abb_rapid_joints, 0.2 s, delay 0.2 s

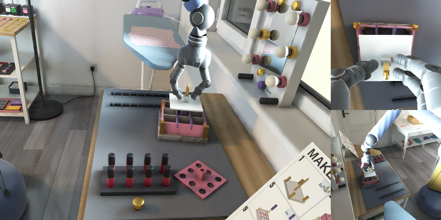R joints -19 125 -25 88 -44 36 -26, 538 -904 918, -2 2 -100, -59 81 3, 28, tips 0 -26 176, 15 24 178, -15 24 178. Torso joints 609. Base. Camera -219 -1343 1337, 71 49 -50, 61 -78 11
MoveAbsJ [-18.9,125.5,-25.0,87.7,-43.9,35.9,-25.6], vmax, fine, tool0;
g_MoveTo 27.9;
Set_thumb [0.0,-26.1,176.2];
Set_index [15.2,24.3,178.2];
Set_middle [-15.2,24.4,177.9];
Set_torso [608.9];
Set_base [0.0,0.0,0.0];

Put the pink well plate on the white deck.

MoveAbsJ [-14.1,125.9,-35.1,88.1,-39.5,36.9,-40.3], vmax, fine, tool0;
g_MoveTo 34.1;
Set_thumb [0.0,-29.0,177.2];
Set_index [15.2,27.2,178.2];
Set_middle [-15.2,27.8,178.5];
Set_base [0.0,-0.1,0.0];
